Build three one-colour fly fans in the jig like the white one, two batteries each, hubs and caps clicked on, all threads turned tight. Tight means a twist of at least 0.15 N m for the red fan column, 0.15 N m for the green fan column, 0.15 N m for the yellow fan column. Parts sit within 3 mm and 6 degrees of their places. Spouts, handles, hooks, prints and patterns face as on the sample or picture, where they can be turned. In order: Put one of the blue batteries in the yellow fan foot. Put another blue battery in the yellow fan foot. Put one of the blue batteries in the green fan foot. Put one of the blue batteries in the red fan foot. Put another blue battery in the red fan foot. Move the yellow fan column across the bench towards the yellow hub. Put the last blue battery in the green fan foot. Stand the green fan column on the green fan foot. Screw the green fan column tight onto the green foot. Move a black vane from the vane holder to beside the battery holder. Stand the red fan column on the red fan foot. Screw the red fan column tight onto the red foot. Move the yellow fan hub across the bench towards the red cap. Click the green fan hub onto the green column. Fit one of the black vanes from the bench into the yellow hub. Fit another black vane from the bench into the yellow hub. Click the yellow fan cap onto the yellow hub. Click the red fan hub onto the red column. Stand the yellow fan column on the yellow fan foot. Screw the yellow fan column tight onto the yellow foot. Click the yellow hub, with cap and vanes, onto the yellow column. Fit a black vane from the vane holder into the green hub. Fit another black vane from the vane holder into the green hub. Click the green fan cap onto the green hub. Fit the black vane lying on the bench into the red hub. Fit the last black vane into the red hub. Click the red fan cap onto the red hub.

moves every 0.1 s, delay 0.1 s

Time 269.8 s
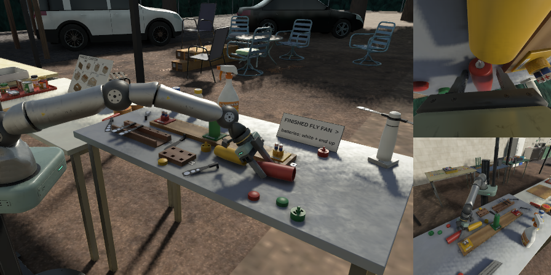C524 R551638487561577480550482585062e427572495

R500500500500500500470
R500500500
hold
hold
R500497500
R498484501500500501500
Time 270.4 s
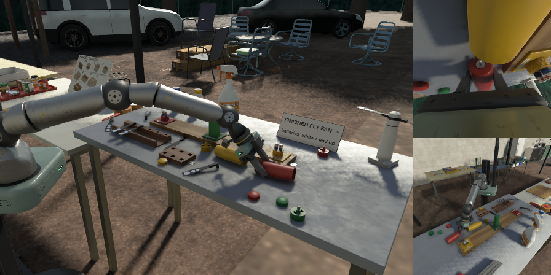C524 R551638487561577480550482585043e427572495

R494469504501500501500
R483462512504500503500
R472463521506500506500
R466463525507500508500
R465464526508501508500
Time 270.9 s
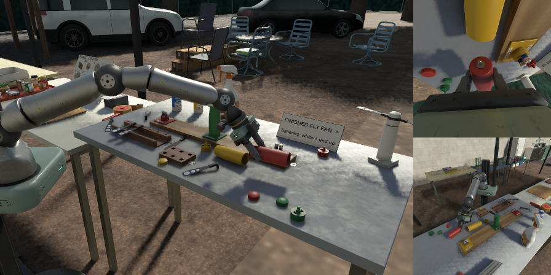C524 R544622492557581484551480584042e422557496

R466464526508501508500e480464498
R465465527508500509500
R463468529508500510500
R462474533509501510500
R461482538511502512500
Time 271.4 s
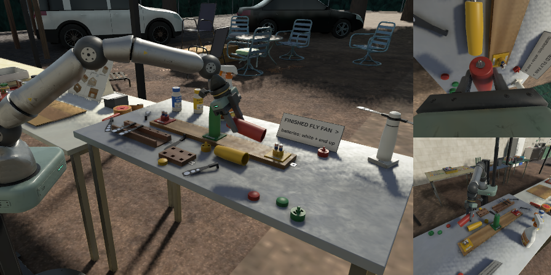C524 R524603507544590496555477580042e410538496

R460490541512502513500
R460496544512502514500
R460499545512501515500
R461501545512501515500
R461501545512502515500
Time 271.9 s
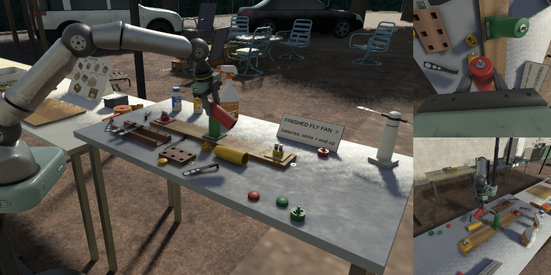C524 R503597529522596515563474573042e403530498

R460501545512502515500
R460500544512502515500
R460499544512502515500
R460499545511502515500
R461499545511502516500
